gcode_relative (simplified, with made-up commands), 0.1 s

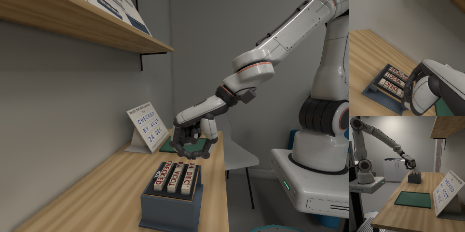R 488 224 138, 7 1 -100, 100 -4 7, 0, tips 24 57 154, 27 73 156, 9 64 89, -14 61 80, -31 59 72. Base. Camera 418 679 379, 24 -94 -24, -97 -24 -3

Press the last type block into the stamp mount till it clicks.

G91 G1 X-5.0 Y-18.6 Z15.9
M100 (thumb) -1.5 -11.0 4.5
M100 (index) -2.0 12.5 4.9
M100 (middle) 0.0 -0.5 3.1
M100 (ring) 0.2 -0.8 2.6
M100 (little) 0.2 -1.1 3.2
